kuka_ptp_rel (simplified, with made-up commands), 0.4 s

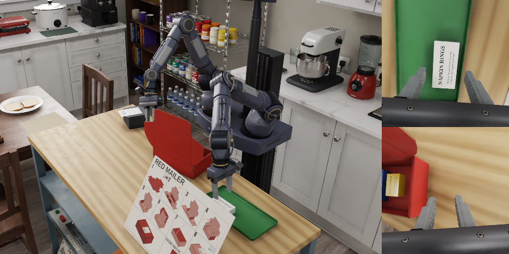R joints -9 21 -17 111 25 32 -44, 486 -172 133, 33 41 -85, 32 -89 -31, 30. L joints -16 63 -74 68 39 67 49, 565 411 87, 0 14 -99, 100 1 0, 62. Torso joints 560. Base. Camera 1497 1282 1075, -58 -66 -48, -76 65 2

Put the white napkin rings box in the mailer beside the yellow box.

L: PTP_REL {A1 2.02, A2 3.64, A3 1.92, A4 1.10, A5 2.84, A6 -4.33, A7 -1.10}
L: GRIP(69.1)
